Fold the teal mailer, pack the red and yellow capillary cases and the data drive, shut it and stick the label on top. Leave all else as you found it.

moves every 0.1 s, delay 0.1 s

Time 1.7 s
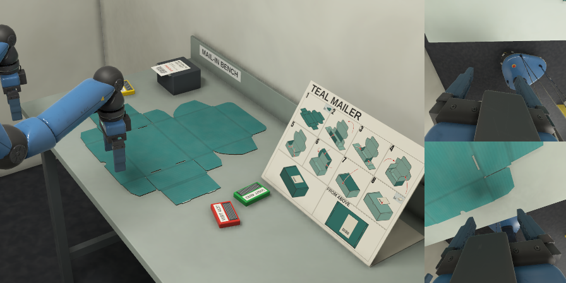C532 R440737604500600500537500407094e392686540 L357737666500600500537500407094e321702599

hold
R500497500 L500497500
R500490500e500491500 L500490500e500491500
R500482500e500482500 L500482500e500482500
R500477500e500478500 L500477500e500478500
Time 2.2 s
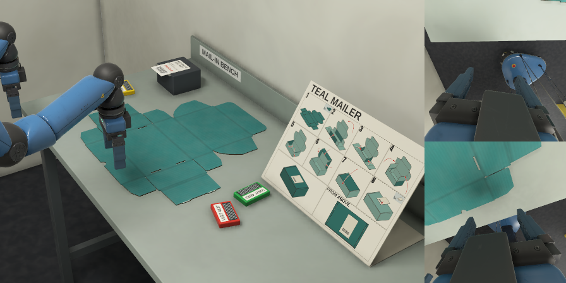C532 R440734604500600500537500407094e392684540 L357734667500600500537500407094e321701599

R499477499e500479500 L499476499e500479501
R499479499e500480500 L500479499e500480500
R500486500e500482499 L500487500e499481499
L500495500
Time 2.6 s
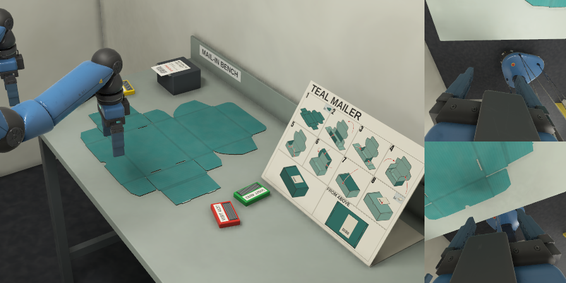C532 R440725603500600500537500407094e392675540 L357725666500600500537500407094e321691599

hold
hold
hold
hold
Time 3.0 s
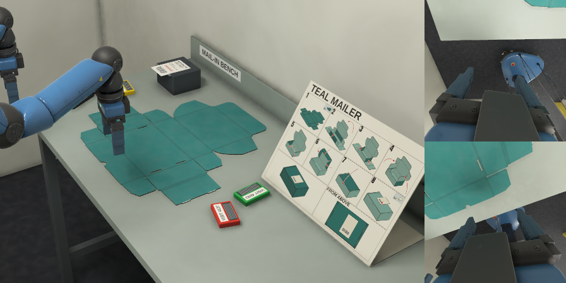C532 R440724604500600500537500407094e392672540 L357724666500600500537500407094e321689599

hold
B503502501
B509506502
B514510503
B519513504
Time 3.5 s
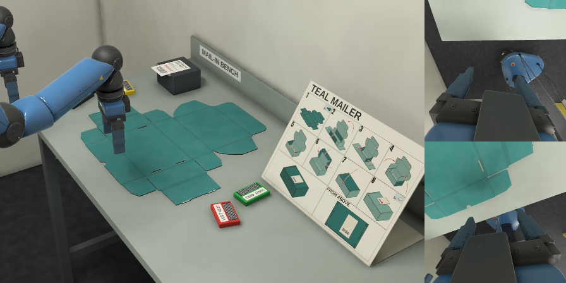C532 R440724605500600500537500407094e393672542 L358724667500600501537500407094e322689601

B523517505
B527520506
B530521507
B533522508
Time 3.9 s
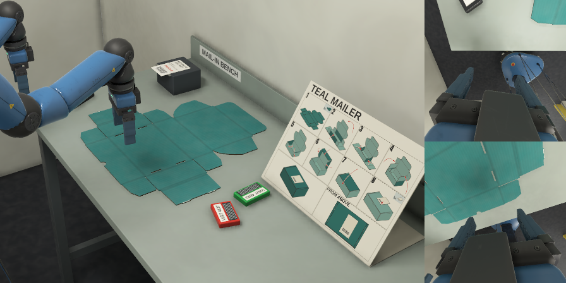C532 R446724618500600500538500408094e399672553 L363724679500600500538500408094e328689611

B535524508
B536526508
B535526509
B535525509
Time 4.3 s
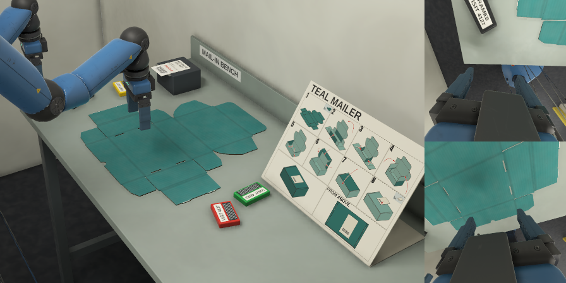C532 R456724638500600500541500409094e412672575 L370724697500600500541500409094e338689630

B534524508
B532523507
B529520506
R499499498 B525517506
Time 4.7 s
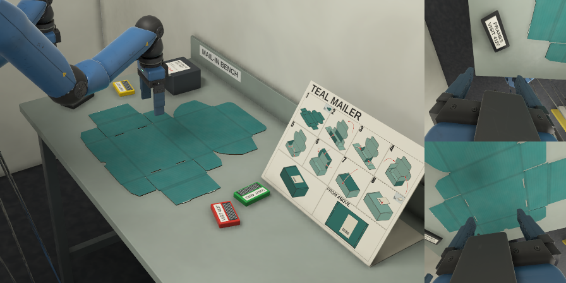C532 R462724655500600500543500410094e418672588 L375724712500600500543500410094e344689642

B521515505
B517512504
B512508503
B506504502
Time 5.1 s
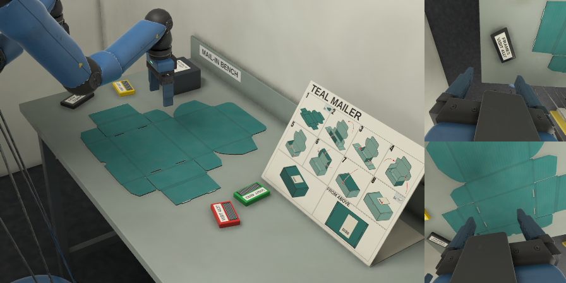C532 R467724667500600500544500410094e424672599 L380724723500600500544500410094e349689652

hold
hold
hold
hold
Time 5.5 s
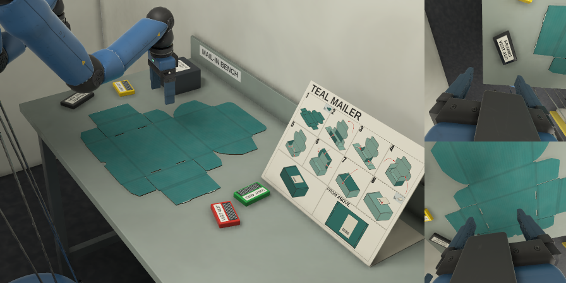C532 R467724669500600500545500411094e425672601 L380724724500600500545500410094e350689654

hold
hold
R504503496500500500460 L508503499500500500460
R509507488500499500460 L517507495500499500460
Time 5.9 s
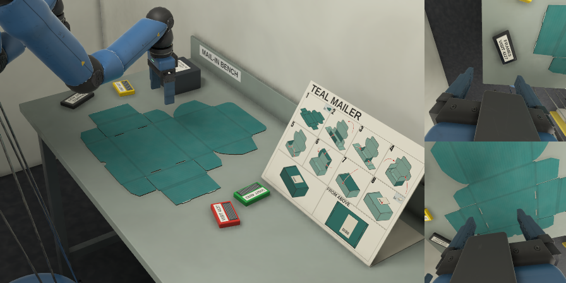C532 R467724669500600500545500411094e425672601 L380724724500600500545500410094e350689654

R517512478500498500460 L530512492500498500460
R524517472500498500500 L541517490500498500500
R528520468500498500500 L548520489500498500460
R530522467500498500460 L550521489500498499460
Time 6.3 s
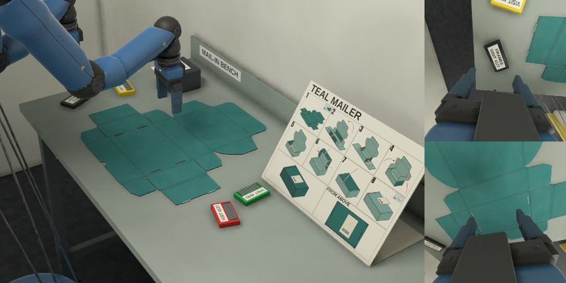C532 R474729660500600500547500412083e427674596 L392729721499600500547500411077e351689656

R530521467500498500460 L550520490500498499460
R529521466500498500460 L550520490500498499460
R529521466500497499460 L550521489500497499466
R529521466500497499460 L549520489
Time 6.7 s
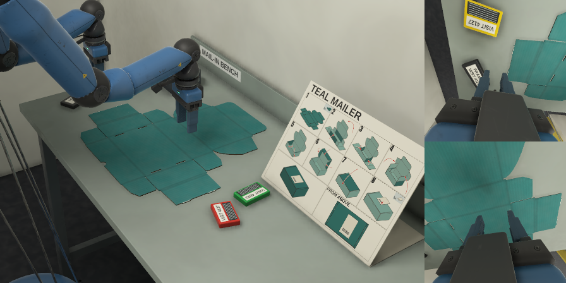C532 R487739645499600500549501413054e431676589 L414739717499600500549501413020e357688661

R529521466 L550520489500498499500
R529521466500498500460 L550520489499497499500
R528521468500497500469 L549520489
R525520472 L546520490500498499500
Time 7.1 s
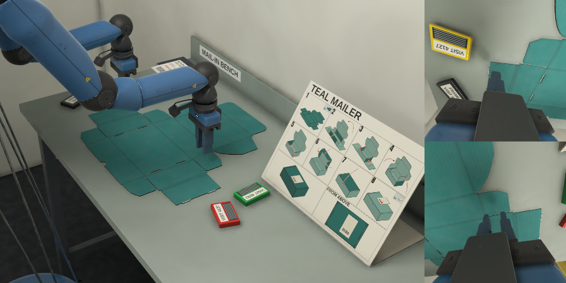C532 R500749630499600500553501415017e436675585 L436748712499600500553500415000e370685667

R517519481499499499500 L533520493
R507518491 L518519496500499499500
R501514498 L507516498
R498510500 L502512499
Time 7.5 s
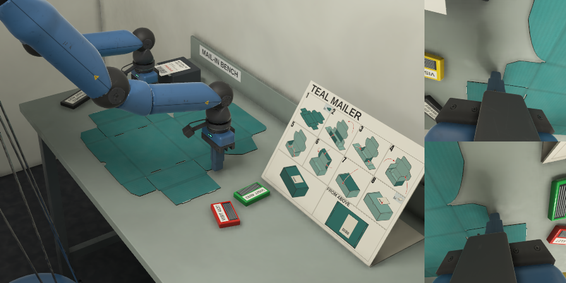C532 R508758622499600500555500416000e443672584 L451757708499600500555500416000e382681671

R499505501 L499507499
hold
R499505501500500501500
hold
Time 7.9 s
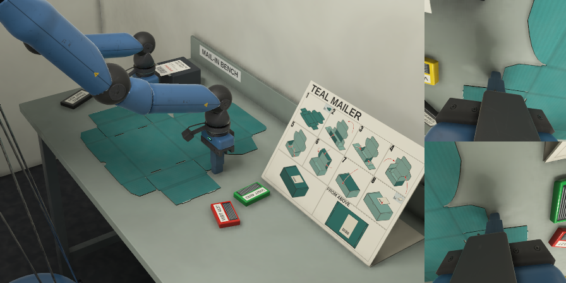C532 R508759622500600500555499416000e444671585 L451759708501600500555500416000e383680672

R498505501 L500505499
R497504504 L501504497
R496502507 L503502495
R495502508 L504502494
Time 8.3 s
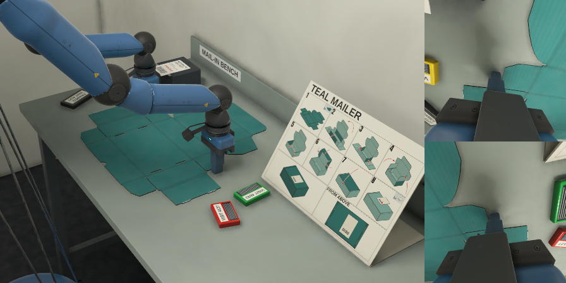C532 R508759622500600499555499416000e444671584 L451759708500600500555500416000e383680672

R496502507 L504502495
R497501505 L503501497
R497500504 L502500497
R497497504 L502497497
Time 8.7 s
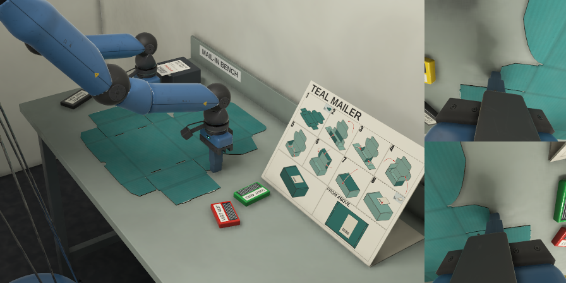C532 R507759623500600499554499416000e443671585 L452759706500600500555501416000e384680671

R497495505 L502495497
R497491505 L502491497
R496488505 L502488496
R495487506 L503486494
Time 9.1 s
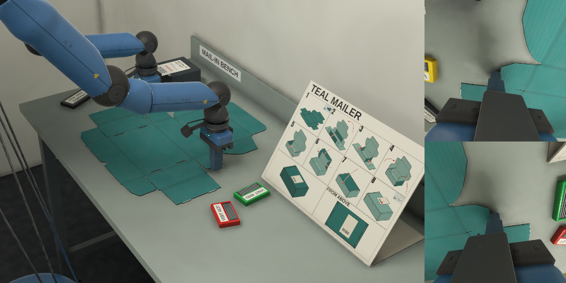C532 R507756624501600499555499416000e442673584 L452757706499600501555501416000e383681670

R494486507 L505486493
R493485510 L507485490
R491484513 L508484487
R488487518 L511486483
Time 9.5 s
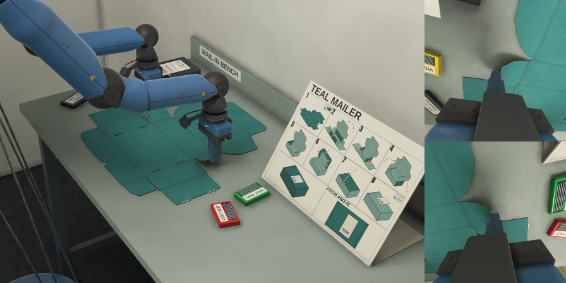C532 R505749626501600499555498416000e439674584 L454749704499600501555501417000e383681669

R485491522 L514491478
R482496527 L517496474
R482500528 L519499474
R483500528 L519500475
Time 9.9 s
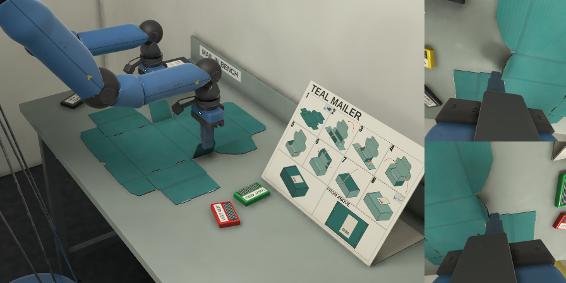C532 R500745634500600499555499416000e437674587 L458745696500600500555500416000e385681667

R483504526 L517504475
R484510523 L514510476
R486516520 L512516479
R489519516 L510520484
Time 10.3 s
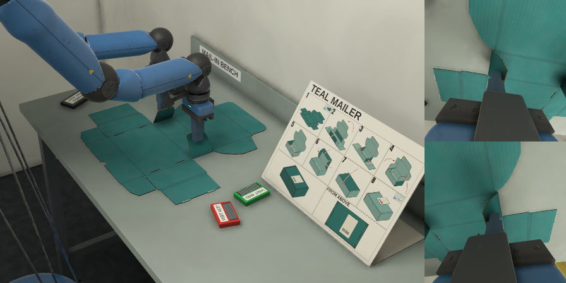C532 R493748645500600499555499416000e435673592 L466748685500600500555500416000e390679664

R492521511 L508521489
R496518507 L505517494
R498513503 L502513497
R499506501 L500507498
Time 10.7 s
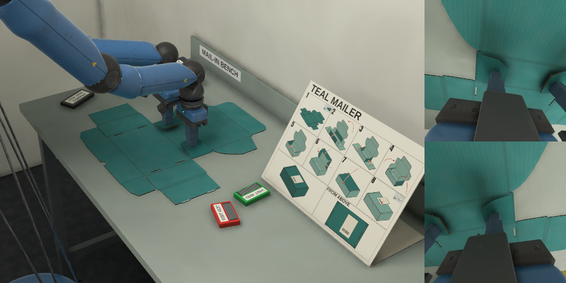C532 R489757650500600499555500416000e437669598 L470757680500600500555500416000e395676663

R499505500
R497505497500501501500 L499505496499502501500
R494505492500503501500 L498505493499504501500
R488506484500506501500 L496505487499506501500
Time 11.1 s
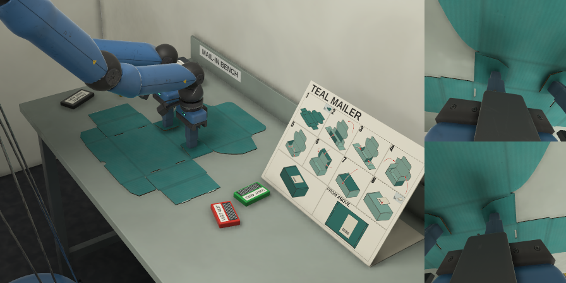C532 R489757650501600500554500416000e437669597 L470757680500600500554500416000e395676663

R484506478499508501500 L494505484500508500500
R486506480499507501500 L494505485500507500500
R490504485499505501500 L496504490500505501500
R495497492 L498497495499503501500
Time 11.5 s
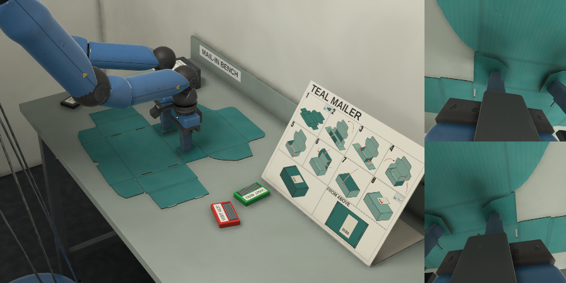C532 R484757644501600501545500411000e430676590 L468757675501600500546500411000e392678661

R499488496 L499488500
R505474494 L497475509
R508465486500499500500 L492465517500499500500
R511464475 L486464525
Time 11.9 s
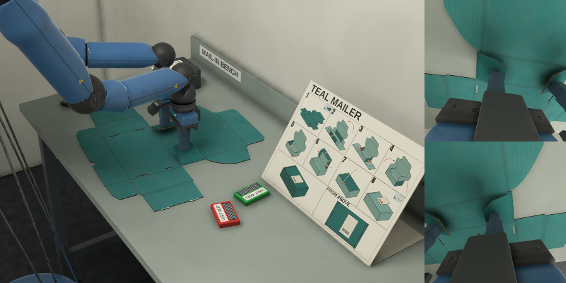C532 R484751641500600500543500410000e428679586 L468751675500600500543500410000e390679661

R512468465 L479468530
R504480456 L468479529
R493492451 L458492524
R479505454 L451505512
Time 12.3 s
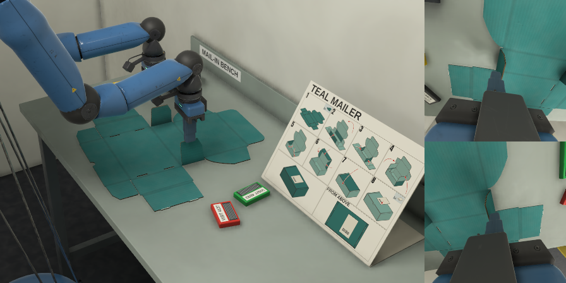C532 R488738627500600501544501410000e425682578 L458738687501600500544499410000e382682663

R469513460 L449512500
R463517464 L448517492
R461518466 L450519490
R461519467 L451519489
